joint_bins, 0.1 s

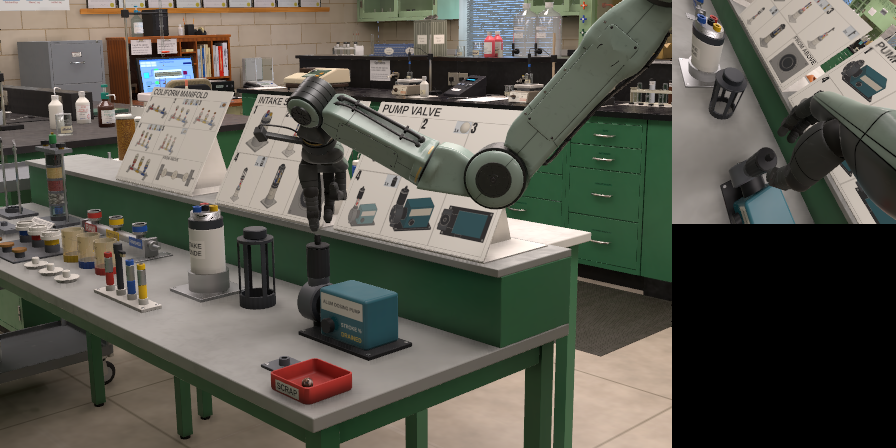R joints -20 33 84 -39 -106 68, 698 99 224, 1 0 -100, 46 -89 1, 55, tips 19 19 149, 31 93 150, 8 93 150, -13 48 80. Torso joints 738. Base. Camera -403 1423 578, 61 -76 -21, -78 -62 -2

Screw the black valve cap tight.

127 119 144 128 135 117 135 128 126 128 128 130 128 128 131 128 128 128 128 128 128 128 128
